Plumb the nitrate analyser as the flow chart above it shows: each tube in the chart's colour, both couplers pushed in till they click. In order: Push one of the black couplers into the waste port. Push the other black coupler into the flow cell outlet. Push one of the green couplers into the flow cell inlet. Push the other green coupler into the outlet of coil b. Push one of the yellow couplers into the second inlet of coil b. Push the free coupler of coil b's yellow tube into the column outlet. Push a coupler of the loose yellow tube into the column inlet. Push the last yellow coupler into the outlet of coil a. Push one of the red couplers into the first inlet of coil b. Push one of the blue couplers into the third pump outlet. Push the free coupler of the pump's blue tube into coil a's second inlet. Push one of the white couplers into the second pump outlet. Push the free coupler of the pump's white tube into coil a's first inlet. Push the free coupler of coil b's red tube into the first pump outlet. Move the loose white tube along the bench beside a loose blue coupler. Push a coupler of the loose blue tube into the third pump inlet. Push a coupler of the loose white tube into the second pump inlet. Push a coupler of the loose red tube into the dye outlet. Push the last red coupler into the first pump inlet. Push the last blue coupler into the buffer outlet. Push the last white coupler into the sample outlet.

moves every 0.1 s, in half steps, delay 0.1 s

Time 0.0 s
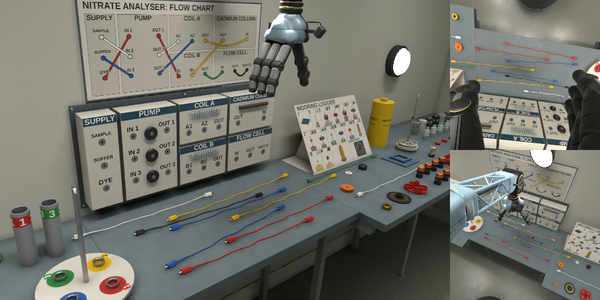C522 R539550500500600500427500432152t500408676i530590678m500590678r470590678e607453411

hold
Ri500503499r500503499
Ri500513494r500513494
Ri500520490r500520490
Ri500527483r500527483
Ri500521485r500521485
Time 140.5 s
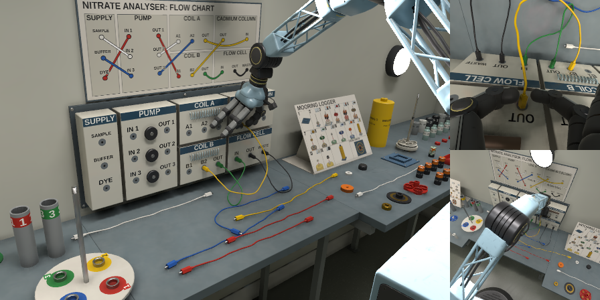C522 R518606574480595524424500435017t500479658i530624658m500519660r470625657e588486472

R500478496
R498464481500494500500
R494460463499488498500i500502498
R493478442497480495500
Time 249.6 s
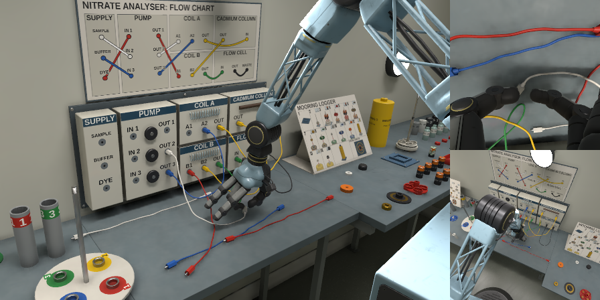C522 R519659516488598513410495456016t500479657i530625657m500518660r470624657e568490467

R497536499
R500522500
R500510500500500500500
hold
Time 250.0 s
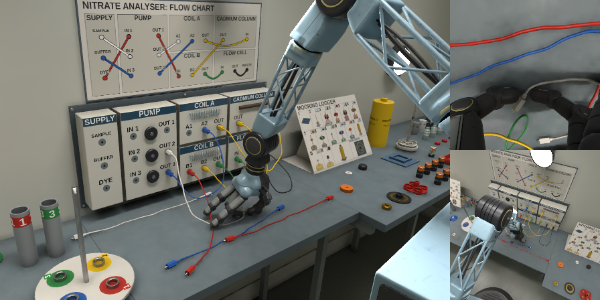C522 R519664516488598513409495459015t500479657i530625657m500518660r470624657e565494468

Rt500500501
hold
Rt500501501m500499500
Rt500504501m500496500
R501502497
Rt500504501m500496501
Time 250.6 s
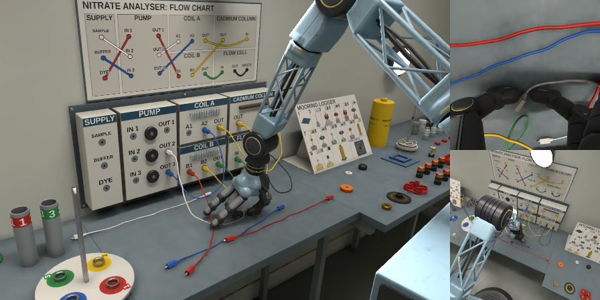C522 R519664515489598513409495459011t500482657i530625657m500516660r470624657e565494468

R499502498t500503501m500495501
Rt500503501m500495500
Rt500503501m500495500
R500494500t500504501m500495500
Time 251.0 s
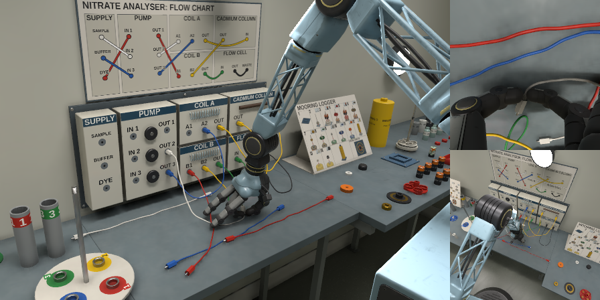C522 R519664515489598513409495459002t500486657i530625657m500511660r470624657e564493468

R500484500t500504500m500495500
R500468500t500499500m500494500
R502456499t500503497i500499501m500493496r500500501
R500460500t500512492i500495504m500482487r500496504
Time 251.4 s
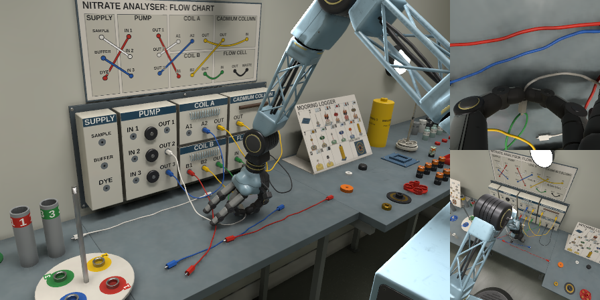C522 R519660515488598513409495459000t500486659i530625657m500507662r470624657e567489466

R500472500t500520487i500493506m500473478r500493506
Rt500522485i500493506m500469474r500493506
R500496500t500520486i500492506m500470476r500492506
Rt500518488i500492506m500473479r500492506
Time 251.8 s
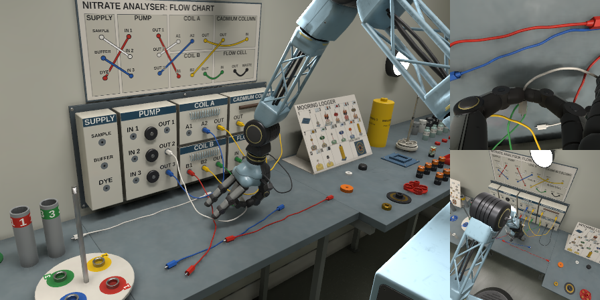C522 R519655515488598513409495459000t500488658i530618663m500507661r470618663e568487464

Rt500516490i500492506m500475482r500492506
Rt500514491i500493504m500478485r500492505
R500496500t500512493i500498501m500482488r500497502
R500484500t500510494m500485490
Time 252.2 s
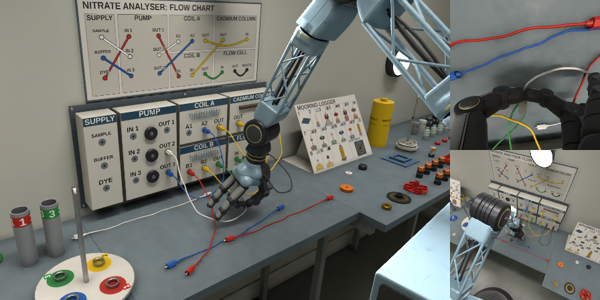C522 R519655515488598513409495459000t500488659i530608670m500507661r470608670e569487464

R500464500t500508496m500488493r500502498e507476481
R500436500t500505497i500503498m500492495r500503497
R500412500i500505497m500493496r500506496
R499394498500498500500i500506496r500507496
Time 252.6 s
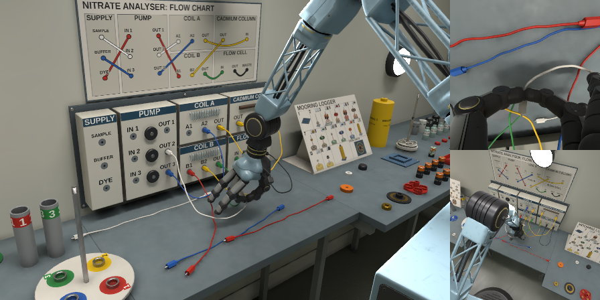C522 R519646515488598513409495458000t500488659i530610668m500507662r470610668e572479459

R495390494499496498500
R478396486499492498500i500503497r500503498
R456410485501488497500r500503497
R428434502501486497500i500502498r500504496
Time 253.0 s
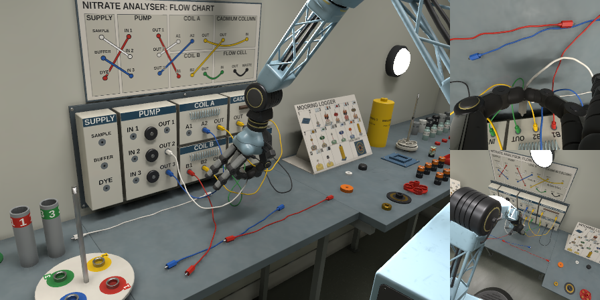C522 R516624513488598513411495455000t500488659i530616664m500507662r470617664e579468449

R404454522501484497500r500502498
R395468535501484497500r500499500
R395468540501484497500
R397468543501486497500
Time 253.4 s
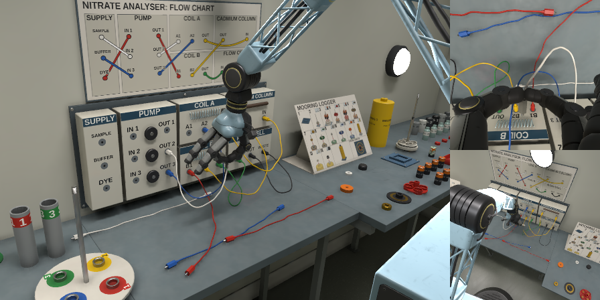C522 R497614518489599513416498445000t500488659i530617663m500507662r470618662e571473451

R406470554502486499500
R428474564502488499500
R456474571503492501500
R486484560503496501500
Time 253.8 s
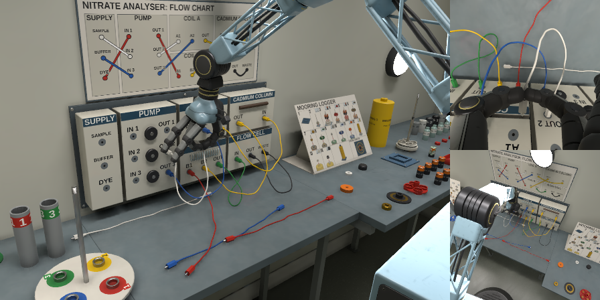C522 R480608529490599512422500438000t500488659i530617663m500507662r470617663e564483458

R505492540
R510496517
hold
hold
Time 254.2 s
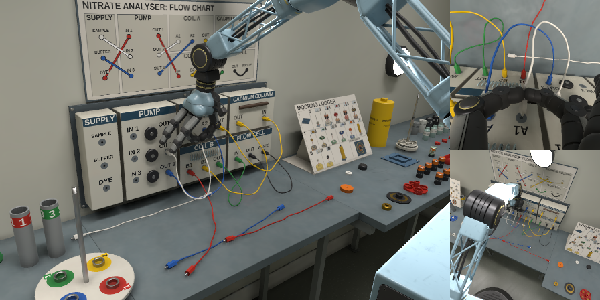C522 R480606536489599513423500437000t500488659i530617663m500507662r470617663e565485460

hold
R500500500
hold
hold
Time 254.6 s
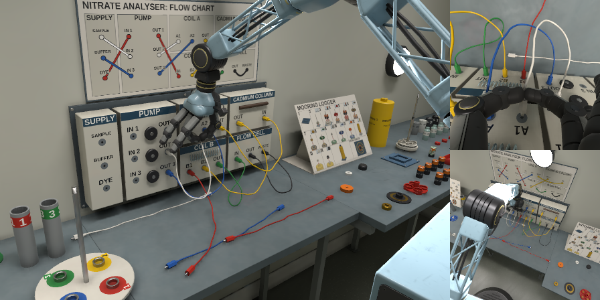C522 R480607536489599513423500437000t500488659i530617663m500507662r470617663e565485460

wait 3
R494502507
R491504513
R489508514
R492508510
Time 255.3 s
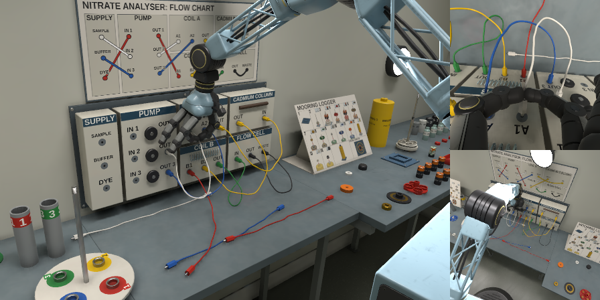C522 R478608538489599513423500437000t500488659i530617663m500507662r470617663e564487461

R493506510
R493506510
R494506507
R495504504
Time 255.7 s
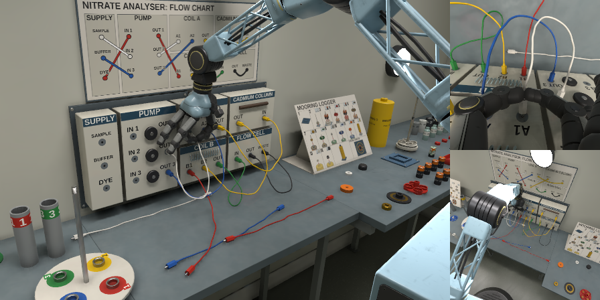C522 R477609540489599513423500437000t500488659i530617663m500507662r470617663e562489463

R496500506
R496496506503500501500
R497488503507498506500
R497478503513496509500
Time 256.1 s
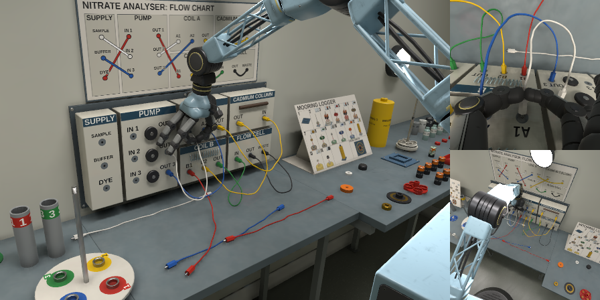C522 R476609540488598514423500436000t500488659i530617663m500507662r470617663e563489462

R497472503515496513500
R494472505515496513500
R491480509m500491494r500500501
R486488513t500508495i500499501m500490494
